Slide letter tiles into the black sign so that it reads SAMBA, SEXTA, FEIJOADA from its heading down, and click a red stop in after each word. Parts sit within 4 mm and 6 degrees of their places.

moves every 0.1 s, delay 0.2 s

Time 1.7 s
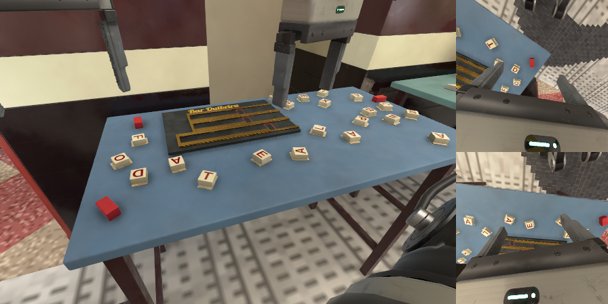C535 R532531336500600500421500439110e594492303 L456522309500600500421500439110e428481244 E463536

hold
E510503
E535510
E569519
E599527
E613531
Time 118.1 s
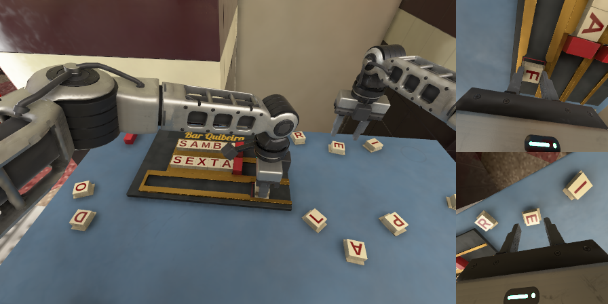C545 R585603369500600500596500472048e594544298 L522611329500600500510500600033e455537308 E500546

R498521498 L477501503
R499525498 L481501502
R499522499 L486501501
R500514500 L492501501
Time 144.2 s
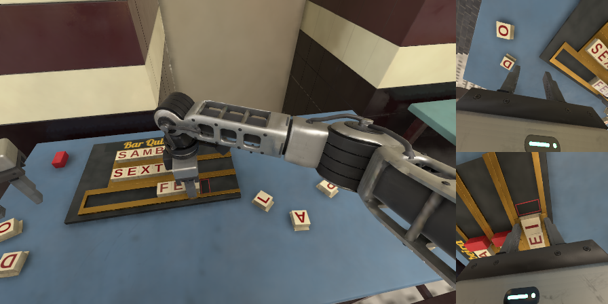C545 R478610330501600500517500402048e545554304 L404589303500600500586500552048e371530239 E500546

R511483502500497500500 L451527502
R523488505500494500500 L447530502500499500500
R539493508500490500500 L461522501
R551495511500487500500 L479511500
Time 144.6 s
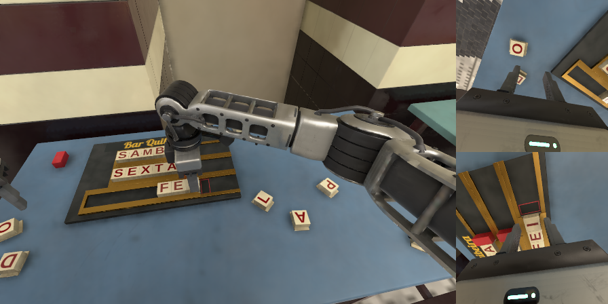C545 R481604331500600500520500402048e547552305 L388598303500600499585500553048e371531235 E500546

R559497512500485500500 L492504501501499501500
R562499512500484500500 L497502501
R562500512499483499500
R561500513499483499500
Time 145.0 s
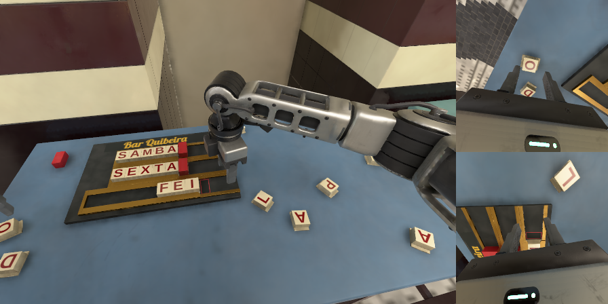C545 R503603335500600501540501408048e566550306 L379603303500600500584500554048e371531234 E500546

R561500513500484500500
R562500513500484500500
R562500512500484500500
R561500512500483500500
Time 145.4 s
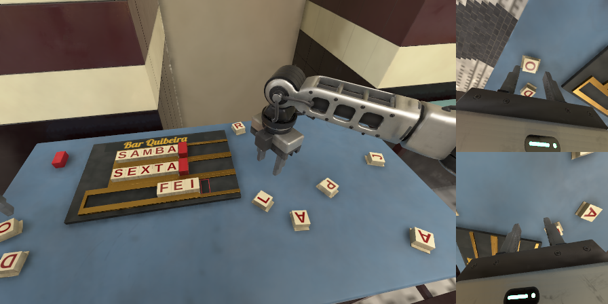C545 R530603341500600501561501420048e587548300 L379603303500600500584500554048e371531234 E500546

R562500512500483500500
R562500513500484499500
R561500513500484499500
R561500513500483500500
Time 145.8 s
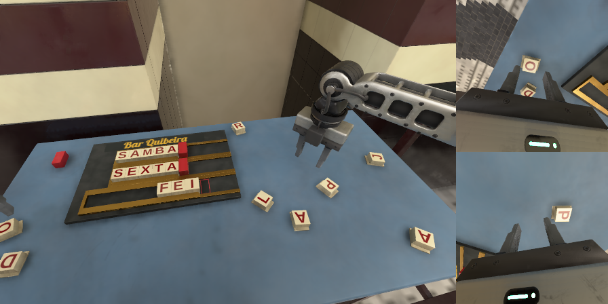C545 R556603346500600501578501438048e602546292 L379603303500600500584500554048e371531234 E500546

R562500512500483500500
R562500512500484500500
R558500512500484500500
R553500511500485499500
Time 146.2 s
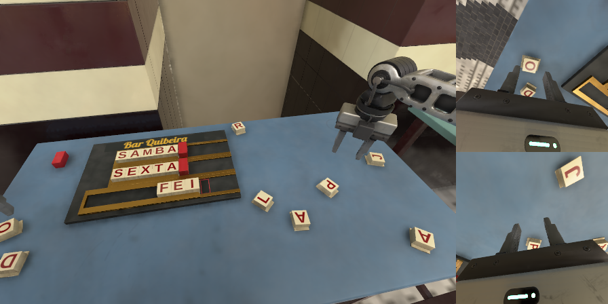C545 R583603352500600500591501458048e610543286 L379603303500600500584500554048e371531234 E500546

R543500509500488499500
R532500506501492500500
R518500504501495500500
R508500502
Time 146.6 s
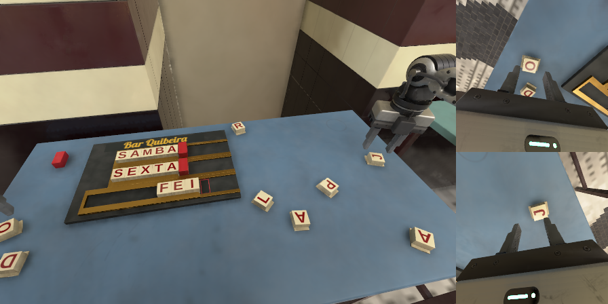C545 R604603356499600500597501476048e611542284 L379603303500600500584500554048e371531234 E500546

R502500501500499499500
hold
hold
hold
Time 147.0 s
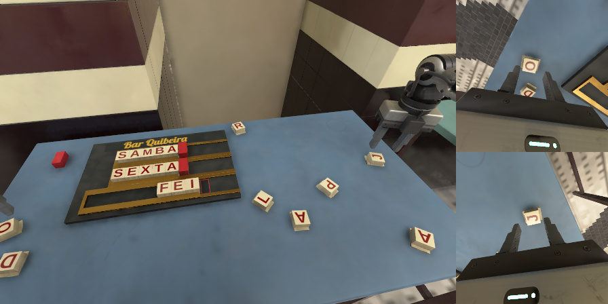C545 R607603357500600500598500480048e611542285 L379603303500600500584500554048e371531234 E500546

hold
R501510500
R501521500
R501525499
R500522499
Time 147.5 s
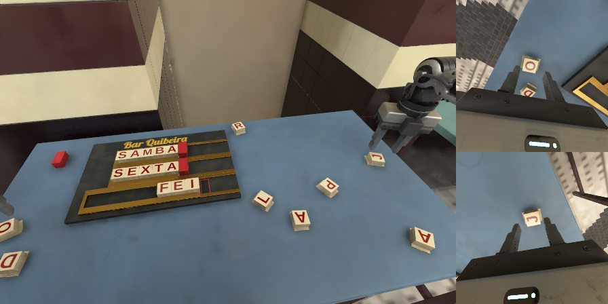C545 R607605357500600501598500480048e610542285 L379603304500600500584500554048e371531234 E500546

R501514500
R500507500500499500474
hold
R500501500500500500500
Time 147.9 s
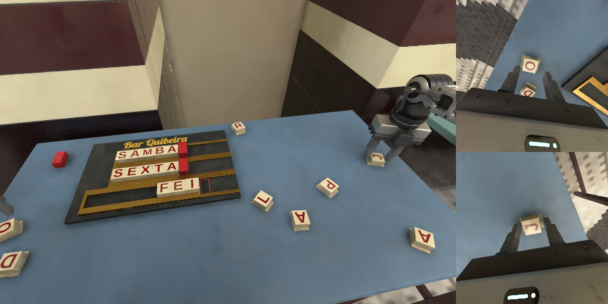C545 R608613357500600500598500480045e609546285 L379603303500600500584500554048e371531234 E500546

hold
R500499500
R500489500
R498478500
R489473498500503500500
R478476495500507500500
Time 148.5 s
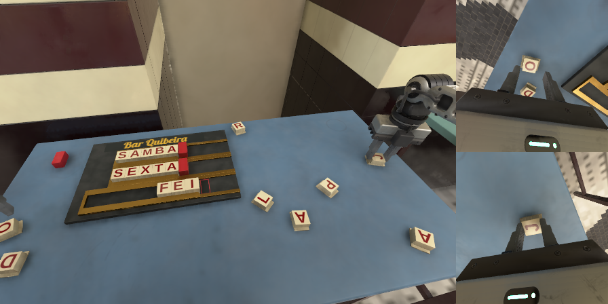C545 R608612357500600500598500480033e609545285 L379603303500600500584500554048e371531234 E500546

R461482492500511500500
R447489490500515500500
R440495488499517500500
R438499487499518501500e491501510
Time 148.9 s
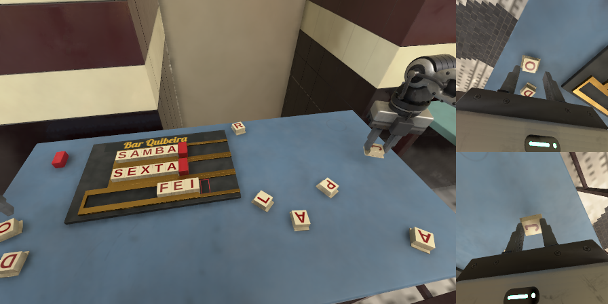C545 R598602355500600501596500471033e612542284 L379603303500600500584500554048e371531234 E500546

R437500487500519501500
R437500487500519500500
R437500487500519500500
R437500488500518501500
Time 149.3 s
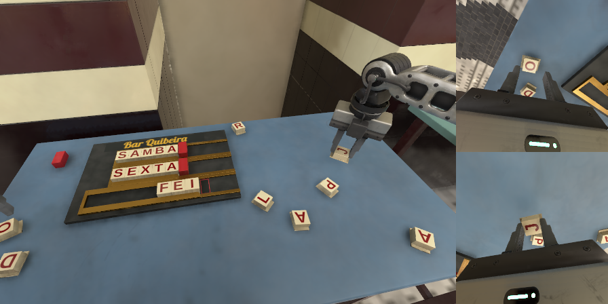C545 R572600349500600501585500447033e608542287 L379603303500600500584500554048e371531234 E500546

R437500488500518501500
R437500487499519500500
R437500487499519500500
R437500487500518500500
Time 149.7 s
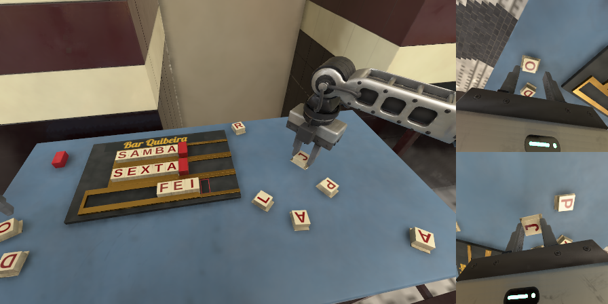C545 R545600344500600501568500426033e598546295 L379602304500600500584500554048e371531234 E500546

R437500487500518501500
R438500487500518501500
R441500488500518500500
R445501489500516500500
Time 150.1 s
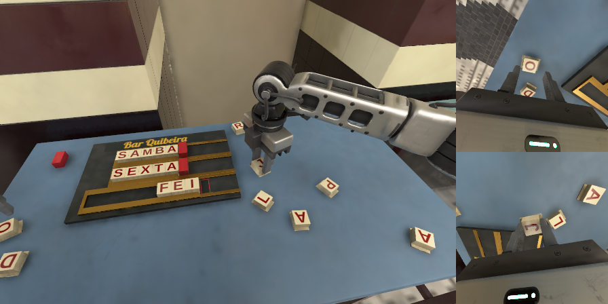C545 R518600338500600500545500411033e580549303 L379602303500600500584500554048e371531234 E500546

R456503492501513500500
R468506494501510500500
R482510496500506501500
R491513498
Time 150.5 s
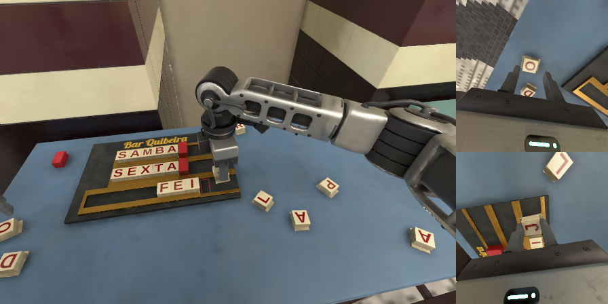C545 R495601333501600500523500403033e561550306 L379603303500600500584500554048e371531234 E500546

R497514500
R499513500500500500500
R500508500
R500504500
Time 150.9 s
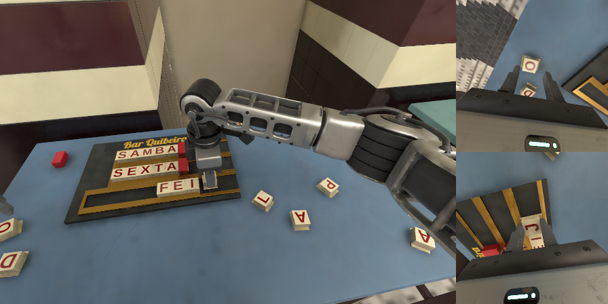C545 R489606332500600500518500402033e556553306 L379602303500600500584500554048e371531234 E500546

hold
hold
hold
hold
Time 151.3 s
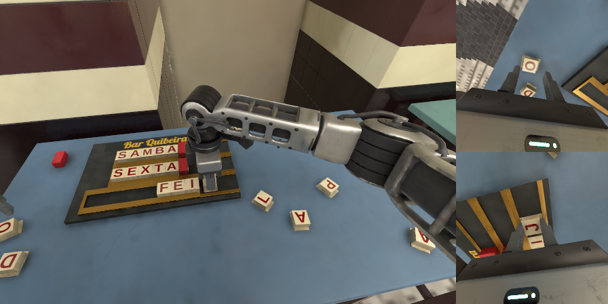C545 R489608332500600500518500402033e556554305 L379602303500600500584500554048e371531234 E500546

hold
R500502500
R500504500
R500506500
R500505500
R500503500
hold
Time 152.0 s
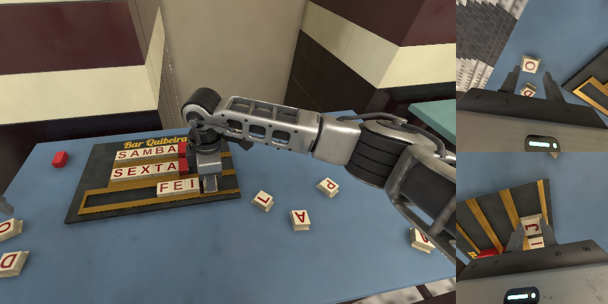C545 R489610332500600500518500402033e556554305 L379602303500600500584500554048e371531234 E500546

hold
R499503499
R497503499
R494502499500501500500
R493502498
R494502498500500500500
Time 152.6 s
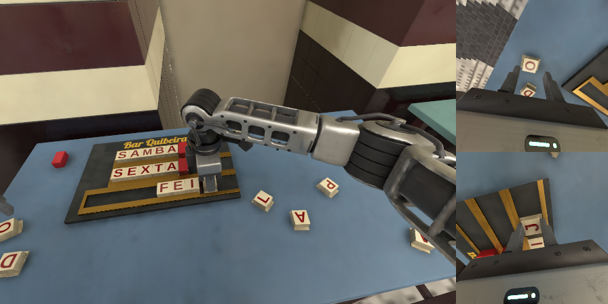C545 R489610332500600500518500402033e556554305 L379602304500600500584500554048e371531234 E500546

R494501499
R494501499
R494501499
R494501499
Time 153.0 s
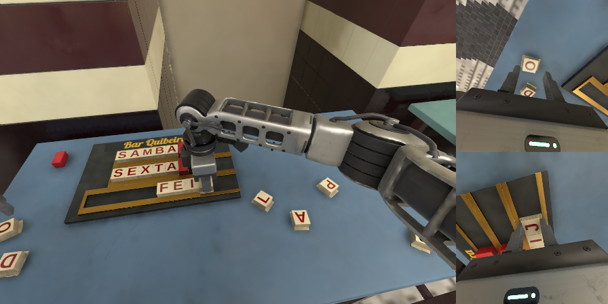C545 R486610332500600500518500402033e553554305 L379602304500600500584500554048e371531234 E500546

R494501499
hold
hold
hold
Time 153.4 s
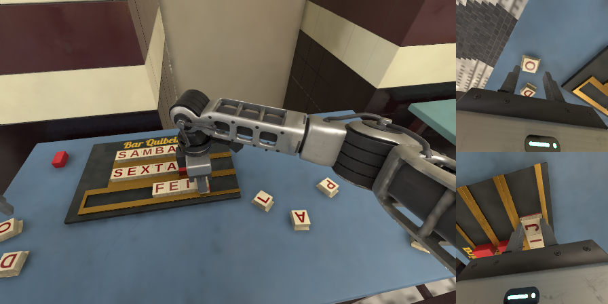C545 R484610331500600500518500402033e551554305 L379602304500600500584500554048e371531234 E500546

R495501499 L498511499
R490501498 L497521497500501500500
R488501497 L497525498
R489501498 L499522499
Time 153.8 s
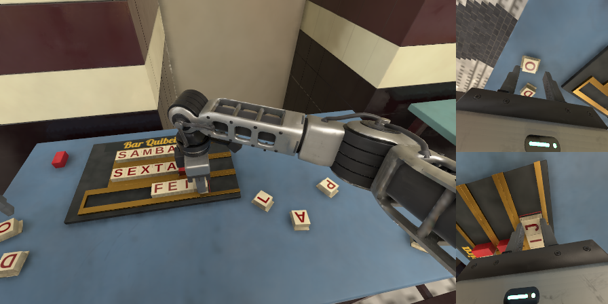C545 R483610331500600500518500402033e550554305 L379604303500600500584500554048e371531234 E500546

R493501499 L500514500
R496501499500500500515 L500507500500500500474
hold
R500501500
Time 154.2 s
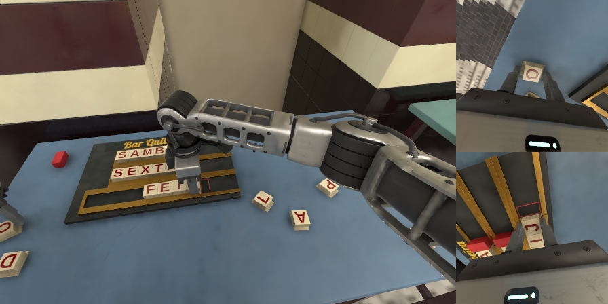C545 R479610330500600500518500402033e546554304 L378613303500600500585500553048e371531236 E500546

hold
R500498501 L500499500
R500488501 L500489500
R502475500 L502478501
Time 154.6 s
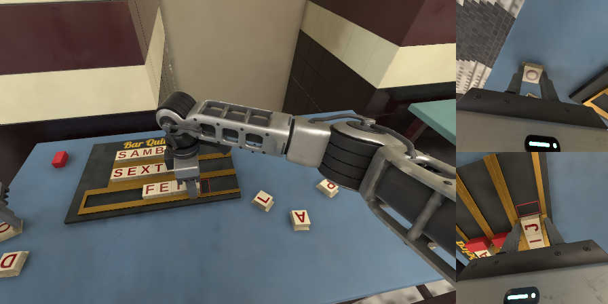C545 R478610330500600500518500402048e546554304 L378613303500600500585500553033e371531236 E500546

R511460497 L511474502500496500500
R521451495500499500500 L524476506500492500500
R537460493500498500500 L541482511500487500500
R550477490500497500500 L556488515499483500500
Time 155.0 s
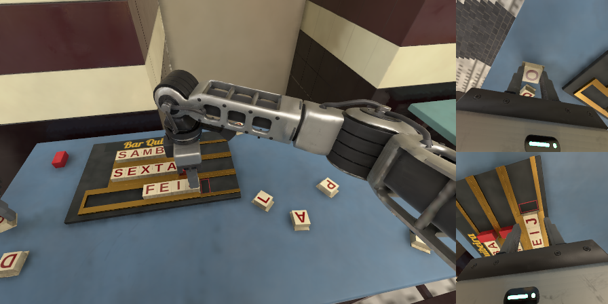C545 R481597329500600500518500402048e548550306 L382605303500600500583500556033e371531234 E500546

R557491488499497500500 L564494517499481500500
R559498487499497500500e532503495 L567499517500480499500e508496547
R560501486e558502484 L567501517500479499500e513494551
R561501486500497500500 L566500517500479500500e518495555
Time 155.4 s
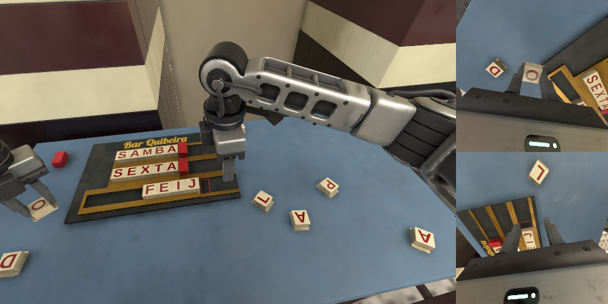C545 R502588325500600501522501402048e568547307 L405600310499600500566501575033e372531245 E500546

R562501486499497500500 L567500517500479500500e524498556
R559501487499497500500 L567500517500479499500e530500555
R556501487499497500500 L567500518500479499500e536502554
R552500488 L567500517500479500500e542501551
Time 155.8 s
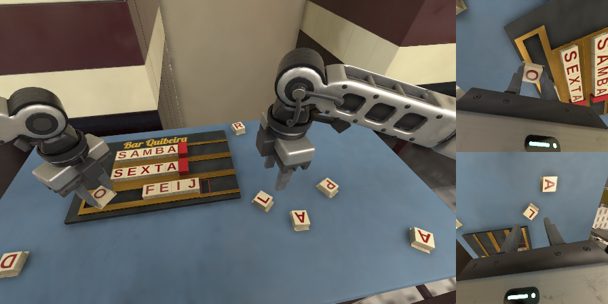C545 R528588320500600501525501403048e592547298 L434601317499600500541501591033e380529269 E500546

R542501490500498499500 L567499517501479500500e547501547
R530501493 L566500517501480499500e550502542
R517500496 L563500517500481499500
R508500499 L558500516500482499500
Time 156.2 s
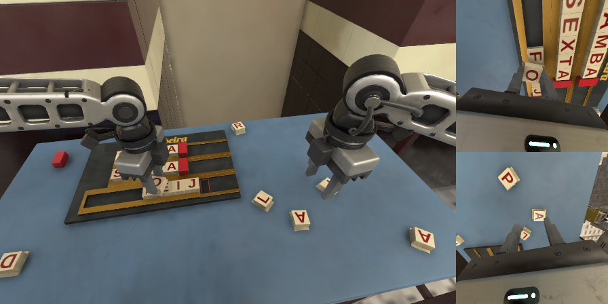C545 R548588315500600501529501404048e610545284 L463600325500600500511500599033e397529291 E500546

R503500500 L547503512501485500500
R501500500 L534506508501489500500
L519510505501494499500
L508513503500497499500
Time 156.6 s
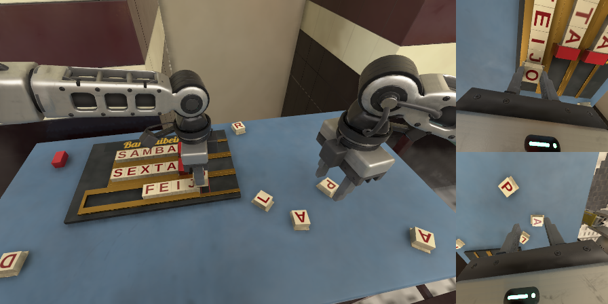C545 R551588315500600501529500404048e614544280 L486601331500600500487500599033e419531304 E500546

R500500500 L502514502
L501513501
L500509500
hold
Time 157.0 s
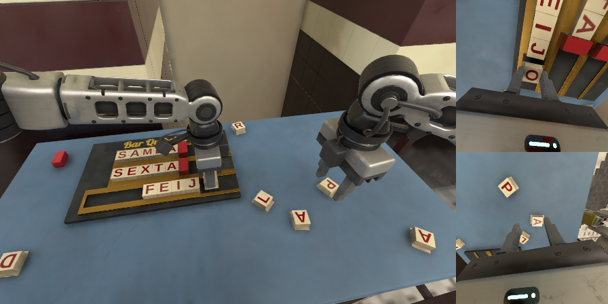C545 R551588315500600500529500404048e614544280 L489606332501600500482500598033e424535305 E500546

L500501500
hold
hold
hold
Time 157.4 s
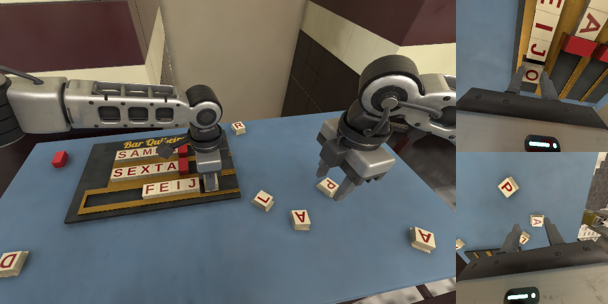C545 R551588315500600501529500404048e614544280 L489608332501600500483500598033e424536305 E500546

hold
L500501500
L500502500
L500504499
L500506499
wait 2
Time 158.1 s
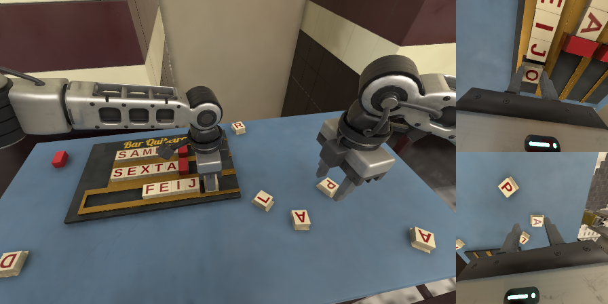C545 R551588315500600500529500404048e614544280 L489609332501600500483500598033e424537305 E500546

hold
L493501499
L486501498e489496497
L480501497
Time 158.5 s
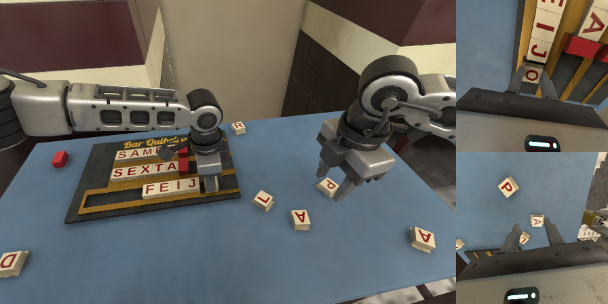C545 R551588315500600501529500404048e614544280 L489610332501600500483500598033e425537305 E500546

L477501496
L480501496
L485501497
L492501499
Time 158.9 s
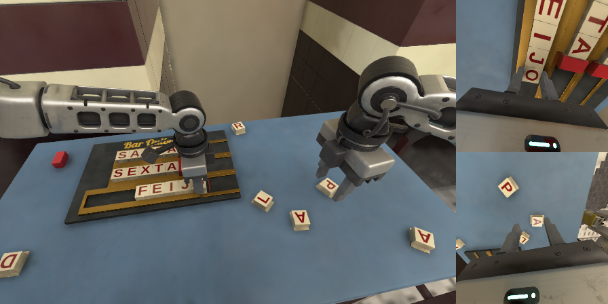C545 R551589315500600501529500404048e614544280 L481610331501600500483500598033e418536303 E500546

L496501500500499501515
hold
L500500500500500500500
hold
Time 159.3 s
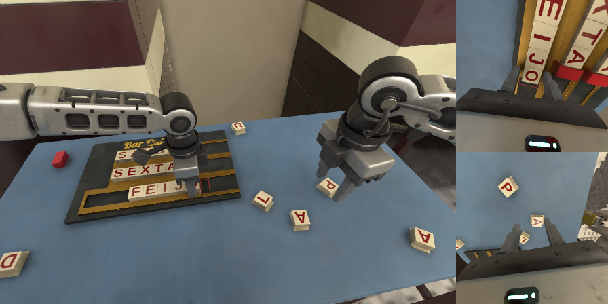C545 R551589315500600500529500404048e614544280 L478610330500600500482500598048e414536302 E500546

R498503499500501500500 L500498500
R488518495500508500500 L500491500
R479533490499515500500 L499483500500499500500
R479532490500515500500 L492483496500491500500
R485523493500512500500 L482488491500480500500
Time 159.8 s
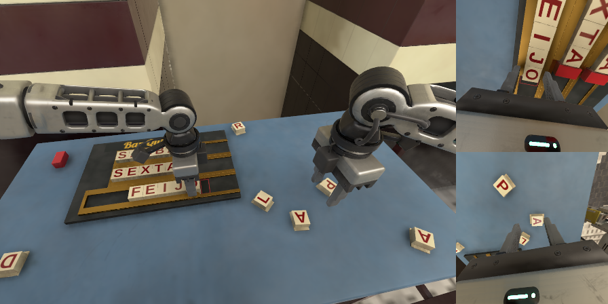C545 R548594313500600500521500402048e613545281 L478608330500600500482500598048e414535302 E500546

R491513496500507501500 L468492484500467500500e469491483
R496506498500503500500 L457495479500456500500
R498502499 L451497475499449500500
R499500500 L450499474499446500500
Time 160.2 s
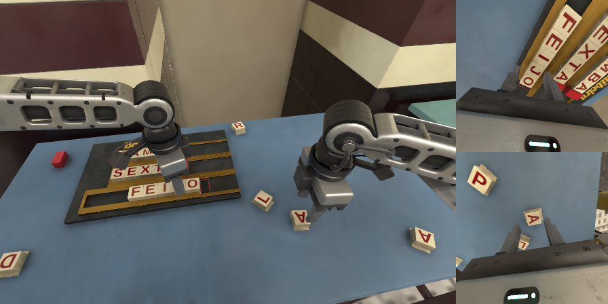C545 R543602310500600500506500400048e609551283 L468603325500600500448500585048e406531297 E500546

L450500474499446500500
L449500474500446500500e463498453
L449500474500446500500
L450501474499446500500
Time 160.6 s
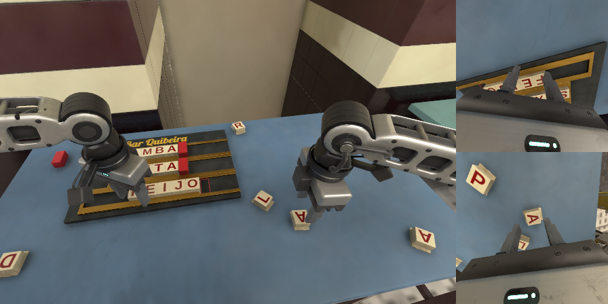C545 R542602310500600500506500400048e609552283 L446602314501600500403500523048e387531281 E500546

L449501474499446500500
L449500475499446501500
L449500474499446501500
L450500474500447500500
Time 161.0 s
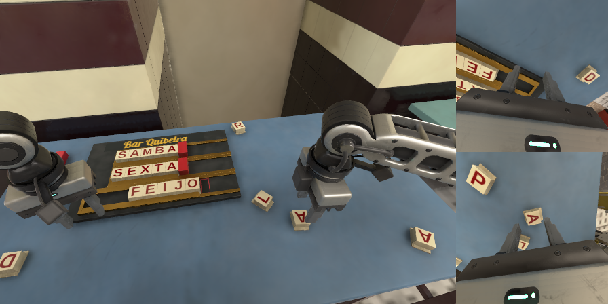C545 R542602310500600500506500400048e609552283 L425602303501600501416501446048e375531257 E500546

L452500476500449500500
L456500478500453500500
L465501482499462501500
Re499500500 L474500487499473501500e503501476
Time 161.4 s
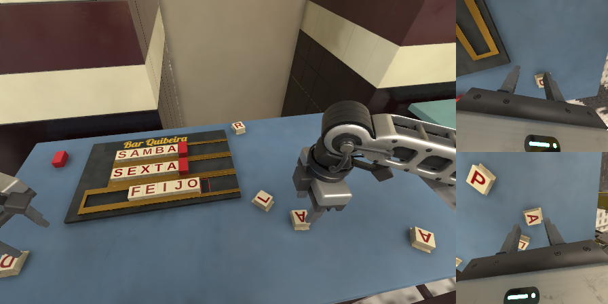C545 R542602310500600500506500400048e609552283 L404602292500600500478500402048e371530232 E500546

L485500493500484500500
L493500497500493500500
L497500499500498500500
L499500500500499500500
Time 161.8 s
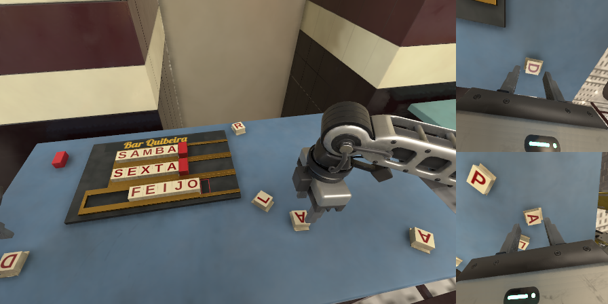C545 R542603311500600500506500400048e609552283 L394603287500600500513500401048e372531220 E500546

hold
hold
hold
R500511498
R499521497
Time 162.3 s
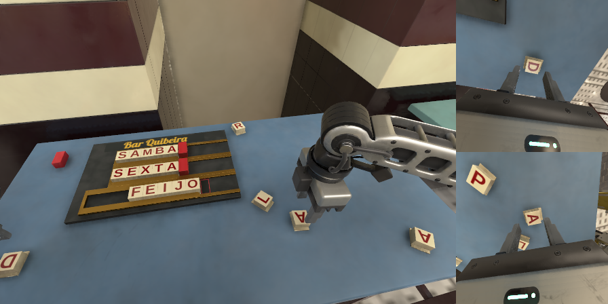C545 R542603310500600500506500400048e609552283 L394603287500600500515500401048e372531220 E500546

R499525498
R499522499
R500514500
R500506500500500500474
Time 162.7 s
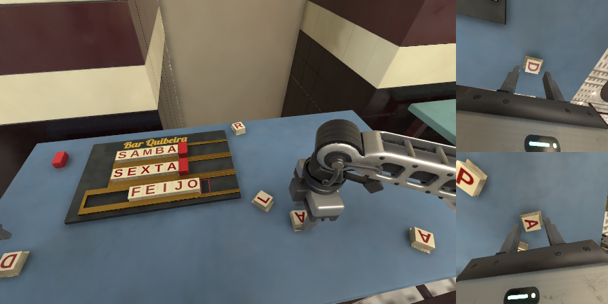C545 R542611310501600500506500400048e608555282 L394602287500600500515500401048e372531220 E500546

R500502500
hold
hold
R500498500
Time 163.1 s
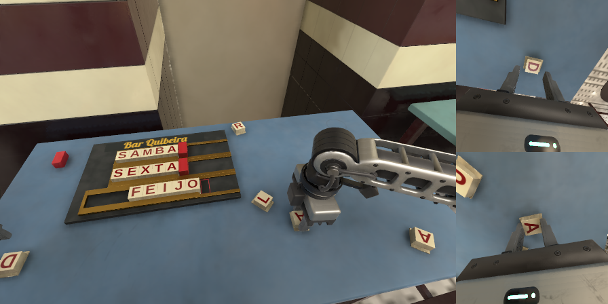C545 R542614310501600500506500400033e608557281 L394603287500600500515500401048e372531220 E500546

R500489500
R500478501500499500500
R496474502500492500500
R490476504500482500500e494488513
R482482508500469500500e486489519
